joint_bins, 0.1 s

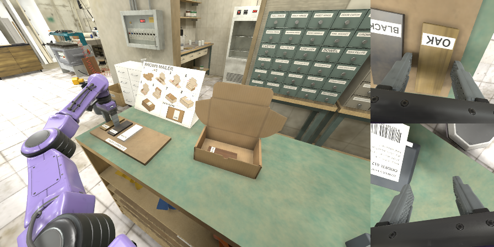R joints 156 53 56 120 -12 -113 48, 371 -201 147, 0 0 -100, -70 71 0, 66. L joints 115 82 77 52 -50 -127 17, 402 723 29, 0 0 -100, -6 100 0, 65. Torso joints 616. Base. Head 35 36. Camera 122 50 467, 66 46 -59, 57 -82 0

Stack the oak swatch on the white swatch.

128 128 128 128 128 128 128 179 128 128 128 129 128 127 129 118 128 128 128 128 128 128
